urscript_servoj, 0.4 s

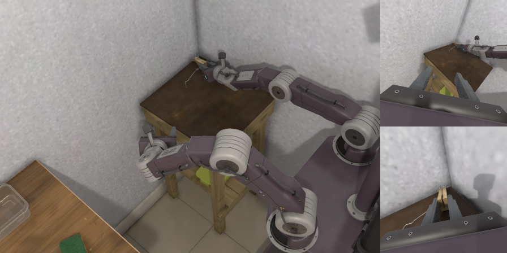R joints 1 83 41 -116 19 -55, 802 -277 793, 86 -31 -40, -34 -94 0, 21. L joints 27 32 95 72 63 61, 564 198 977, 56 -66 -50, -76 -64 0, 60. Torso joints 541. Camera -143 733 2053, 47 -43 -77, -74 -66 -8
servoj([0.0165, 1.4440, 0.7124, -2.0228, 0.3373, -0.9560]) # right
rq_move(206) # right
servoj([0.4758, 0.5584, 1.6615, 1.2535, 1.0999, 1.0570]) # left
rq_move(116) # left
set_torso([0.541])

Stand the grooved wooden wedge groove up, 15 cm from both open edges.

servoj([0.0178, 1.4754, 0.6740, -2.0104, 0.3345, -0.9703]) # right
rq_move(255) # right
servoj([0.4750, 0.5598, 1.6596, 1.2533, 1.0994, 1.0581]) # left
